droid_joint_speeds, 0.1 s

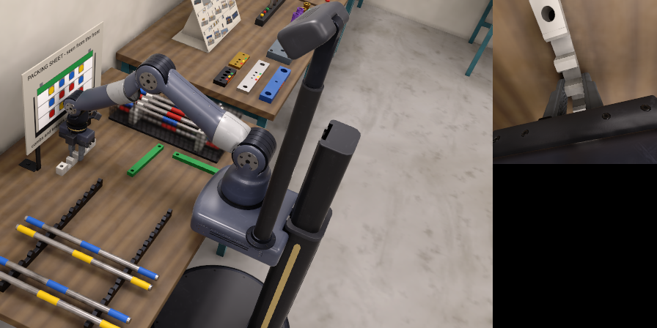R joints -2 74 51 0 55 91, 660 22 817, 0 0 -100, -100 -2 0, 24. Torso joints 573. Base. Camera -186 1260 2137, 16 -75 -64, -91 -36 21

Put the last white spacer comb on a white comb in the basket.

[0.00, 0.00, 0.00, 0.00, 0.00, 0.00, 1.00, 0.000, 0.000, 0.000, 0.00]
